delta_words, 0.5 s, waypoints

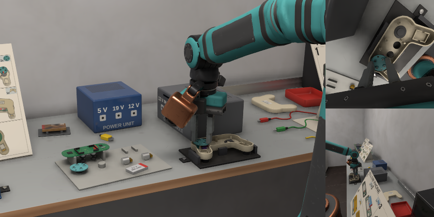R 103 494 1243, 0 100 0, 94 0 -35, 27. Camera 542, 0 32 95, 100 -1 0

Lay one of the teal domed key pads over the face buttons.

R down 3 close 2
